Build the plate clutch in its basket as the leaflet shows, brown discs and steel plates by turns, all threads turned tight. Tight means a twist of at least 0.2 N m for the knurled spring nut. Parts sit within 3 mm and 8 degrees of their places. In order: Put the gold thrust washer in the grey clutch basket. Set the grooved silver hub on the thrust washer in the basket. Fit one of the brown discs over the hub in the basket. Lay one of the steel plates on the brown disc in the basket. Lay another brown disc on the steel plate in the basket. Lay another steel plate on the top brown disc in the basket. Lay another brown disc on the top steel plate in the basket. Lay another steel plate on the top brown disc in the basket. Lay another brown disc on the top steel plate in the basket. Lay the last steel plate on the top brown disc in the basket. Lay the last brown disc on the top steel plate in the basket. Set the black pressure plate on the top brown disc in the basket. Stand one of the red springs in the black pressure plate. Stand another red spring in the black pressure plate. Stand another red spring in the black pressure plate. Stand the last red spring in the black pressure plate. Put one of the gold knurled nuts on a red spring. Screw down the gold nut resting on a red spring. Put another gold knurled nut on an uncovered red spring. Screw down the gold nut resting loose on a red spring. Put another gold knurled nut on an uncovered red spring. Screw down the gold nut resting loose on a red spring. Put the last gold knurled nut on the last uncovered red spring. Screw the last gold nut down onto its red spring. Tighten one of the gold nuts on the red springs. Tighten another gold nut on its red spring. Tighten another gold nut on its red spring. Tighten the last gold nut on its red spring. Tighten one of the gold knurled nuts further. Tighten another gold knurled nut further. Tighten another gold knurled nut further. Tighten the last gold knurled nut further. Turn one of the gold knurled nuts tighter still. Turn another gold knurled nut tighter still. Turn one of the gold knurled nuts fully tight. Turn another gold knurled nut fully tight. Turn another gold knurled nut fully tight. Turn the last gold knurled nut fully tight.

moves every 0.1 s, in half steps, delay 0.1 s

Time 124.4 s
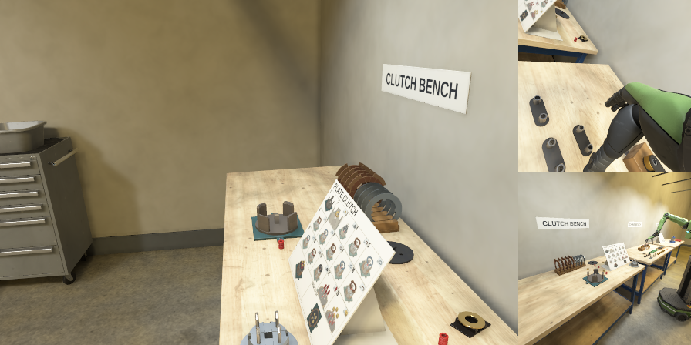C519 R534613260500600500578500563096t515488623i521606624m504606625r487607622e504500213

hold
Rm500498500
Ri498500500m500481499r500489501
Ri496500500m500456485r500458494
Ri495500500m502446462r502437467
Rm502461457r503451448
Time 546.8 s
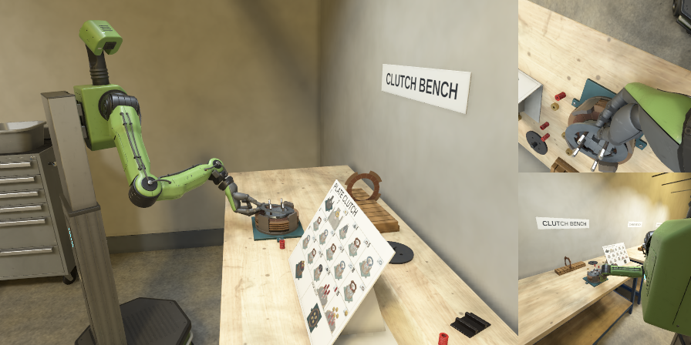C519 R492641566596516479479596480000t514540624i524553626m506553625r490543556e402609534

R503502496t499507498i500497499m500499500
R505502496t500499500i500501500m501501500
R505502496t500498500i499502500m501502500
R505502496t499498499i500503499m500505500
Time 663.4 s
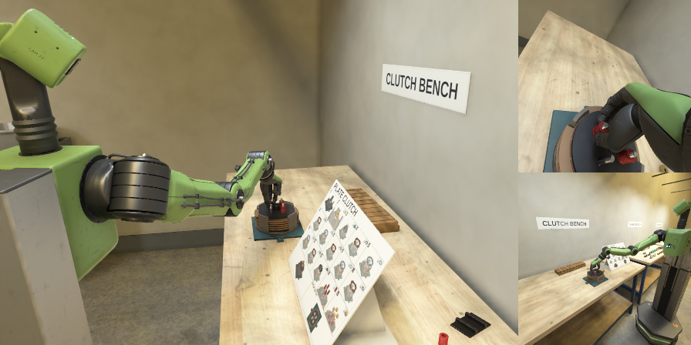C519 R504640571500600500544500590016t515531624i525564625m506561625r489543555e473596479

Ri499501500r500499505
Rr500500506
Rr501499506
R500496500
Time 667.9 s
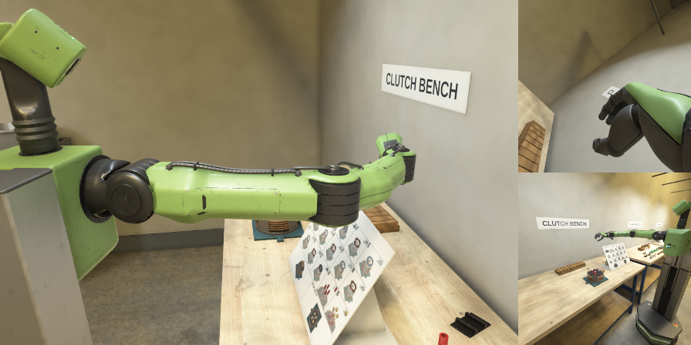C519 R590583502532565569495429570033t515523624i524571625m506571625r490541566e529564399

R534538406468490523500
R526542405468492523500
R520546405469494521500
R515550407469498521500
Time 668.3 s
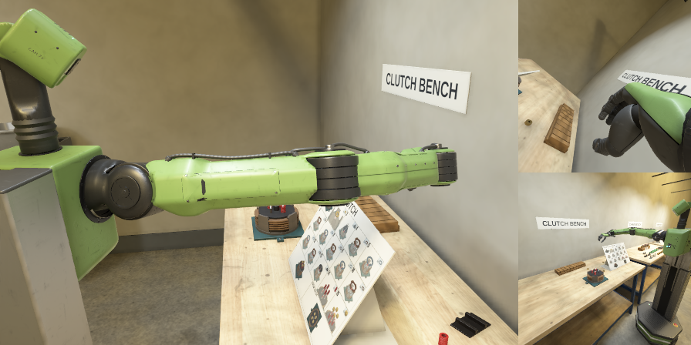C519 R596591482516582555499445583033t515523624i524571625m506571625r490541566e529556401

R508554407469500521500
R506556408472502519500
R501556409472504518500
R499558408472506518500
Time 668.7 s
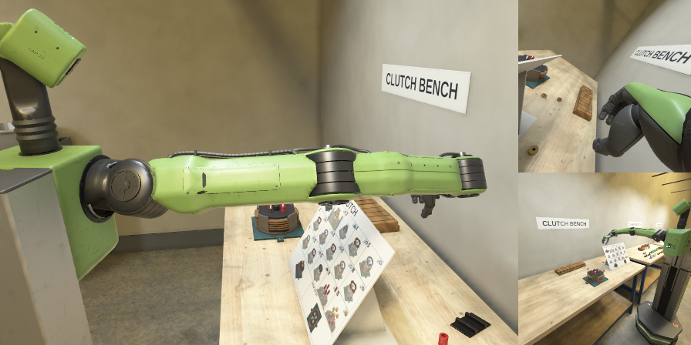C519 R598602462504593537506463593033t515523624i524571625m506571625r490541566e530557402

R497560408475508516500
R497562409476508515500
R496560411477508511500
R496562411479510510500
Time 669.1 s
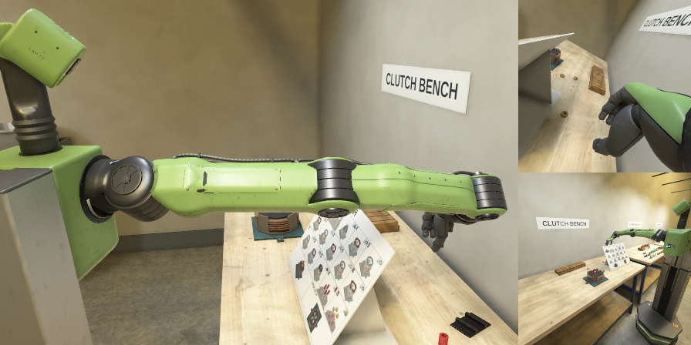C519 R597615442495598520514481597033t515523624i524571625m506571625r490541566e530561401

R495566413479512510500
R494570417481512506500
R496574424482512502500
R497580439486512497500
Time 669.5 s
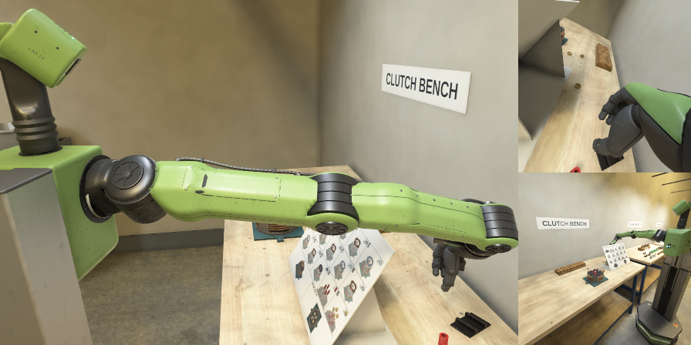C519 R596629423490599507523495597033t515523624i524571625m506571625r490541566e529567396

R498580459489512494500
R499574478493510491500
R498564493495508490500
R497552501497506490500
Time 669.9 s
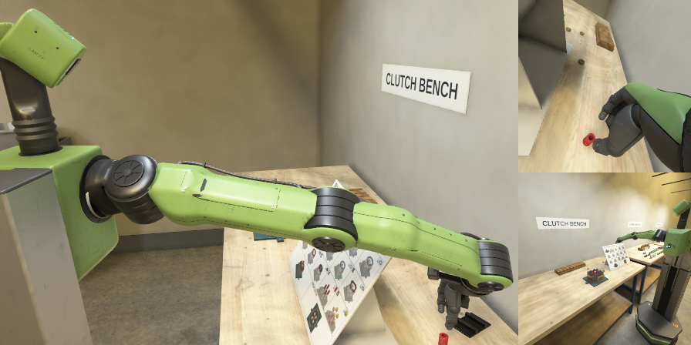C519 R596645415495600501530501595033t515523624i524571625m506571625r490541566e527571390

R497542501498506493500
R499524502499504496500
hold
R500500500
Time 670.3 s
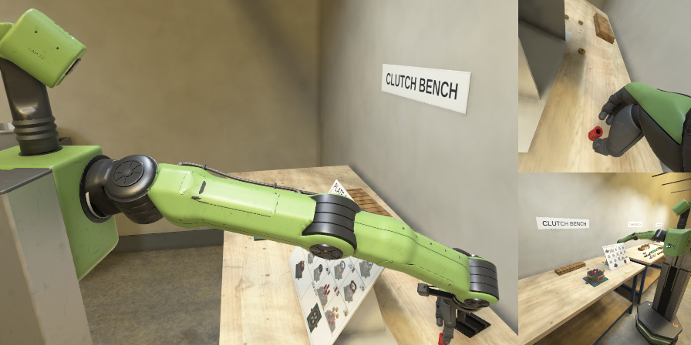C519 R596653416499600500534500594033t515523624i524571625m506571625r490541566e527573388

hold
R500500500
R500508500500504500500
R500514500500508500500
R500518500500510500500
R499518502500510500500
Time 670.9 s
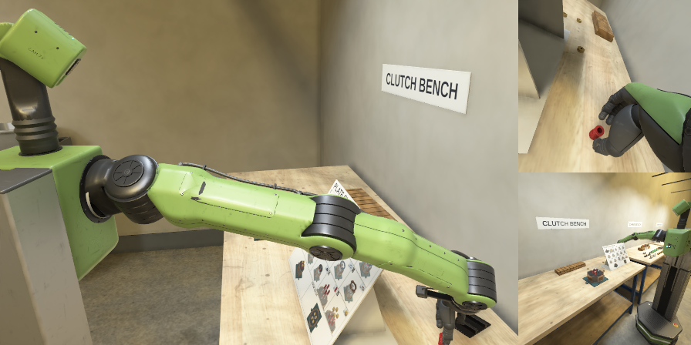C519 R596654415499600500536500593033t515523624i524571625m506571625r490541566e526574387

R500516500501508498500
R500514500501508498500
hold
hold
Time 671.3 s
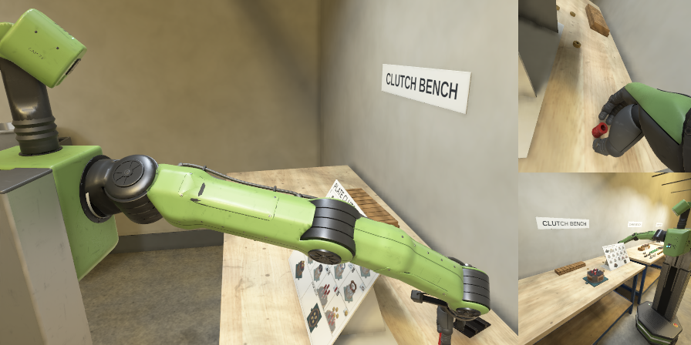C519 R596658415500600500542500591033t515523624i524571625m506571625r490541566e526575386

R500500500
Rt500506500i500495500m500495500
hold
Rt500505500i500495500m500495500
Rt500504500i500495500m500495500
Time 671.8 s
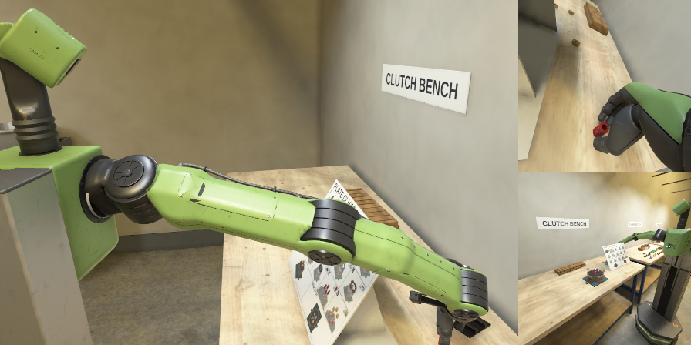C519 R596658416500600500543500590025t515527624i524567625m506567625r490541566e526575386

Rt500504500i500495500m500495500
Rt500504500i500495500m500495500
Rt500504500i500495500m500495500
Rt500500499i500494500m500495500
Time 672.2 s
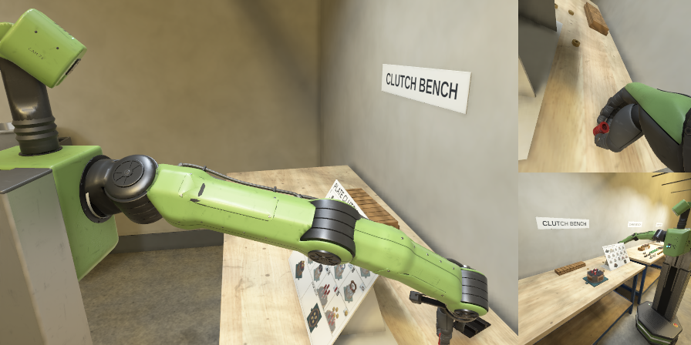C519 R596658416500600500543500590015t515532625i524561626m506561625r490541566e526575386

Rt500503499i500498499m500499499
Rt501508498i499498499m500499499r500500499
Rt501514496i499497498m500498498r500500497
Ri499495498m500496498
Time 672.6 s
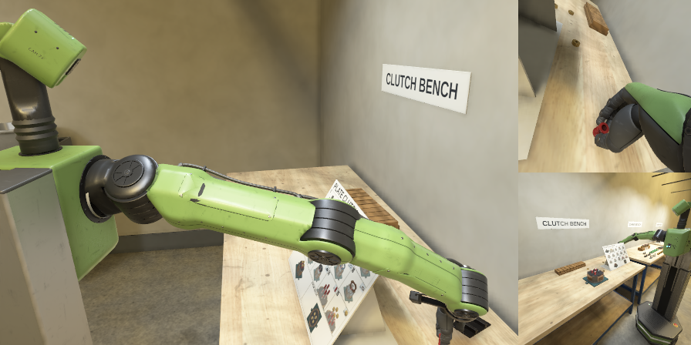C519 R596658416500600500543500590013t515532624i524560626m506559625r490541566e526575386

Rt501511497i499493498m500495498r500500497
Rr500500497
hold
Rt502510497r500500497
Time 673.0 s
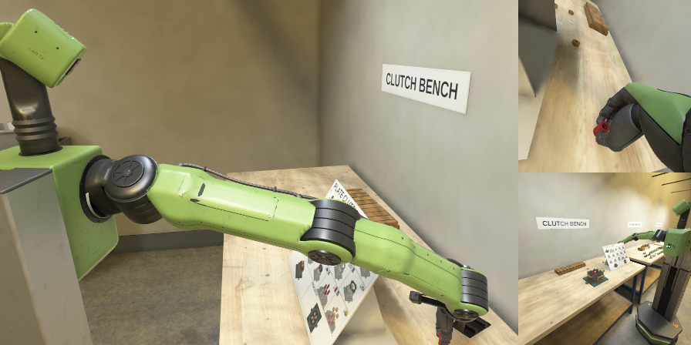C519 R596658416500600500543500590010t514534624i524560626m506559625r490541561e526575386

hold
R500488500500494500500r500501497
R500470500499486502500
R502452507500480500500
